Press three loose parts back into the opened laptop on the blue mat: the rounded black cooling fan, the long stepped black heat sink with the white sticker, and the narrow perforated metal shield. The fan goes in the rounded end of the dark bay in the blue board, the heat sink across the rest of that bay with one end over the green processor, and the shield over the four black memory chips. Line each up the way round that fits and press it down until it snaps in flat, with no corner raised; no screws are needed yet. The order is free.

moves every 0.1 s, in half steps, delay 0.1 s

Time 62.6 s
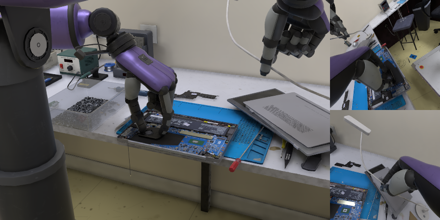C526 R566584490474595514560505580000t523571717i530592719m511579610r482575598l461573589e632523347 L485633497500600499409501542023t526452718i527384720m512421609r483426598l461427589e337554508

hold
L498504498
L498500498
hold
L498500500
L498502500
L498504500
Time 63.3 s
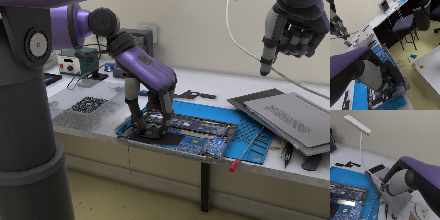C526 R566584490474595514560505580000t523571717i530592719m511579610r482575598l461573589e632523347 L485633497500600499409501542023t527452718i527384720m512421609r483426598l461427589e337554508

L498506498
L498508498
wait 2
L498502498
L498498498
L498494500
L498492500
hold
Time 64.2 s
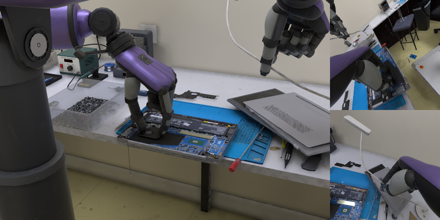C526 R566584490474595514560505580000t523571717i530592719m511579610r482575598l461573589e632523347 L485632497500600500409500542023t527452718i527384720m512421609r483426598l461427589e337554509

hold
hold
hold
hold
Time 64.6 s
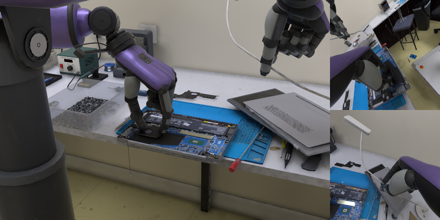C526 R566584490474595514560505580000t523571717i530592719m511579610r482575598l461573589e632523347 L485632497500600500409500542023t527452718i527384720m512421609r483426598l461427589e337554509

L500500498
hold
L500502498
hold
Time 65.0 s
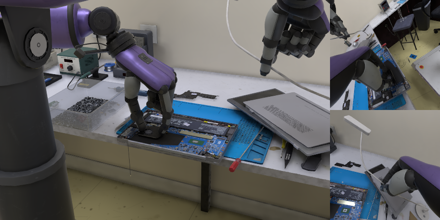C526 R566584490474595514560505580000t523571717i530592719m511579610r482575598l461573589e632523347 L485632497500600500409500542023t527452718i527384720m512421609r483426598l461427589e337554509

hold
L500500498
L500502498
L499504496
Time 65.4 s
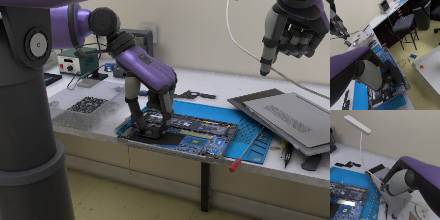C526 R566584490474595514560505580000t523571717i530592719m511579610r482575598l461573589e632523347 L485633497500600500409500542023t527452718i527384720m512421609r483426598l461427589e337554508

L497504496
L497506496
L498508498
hold
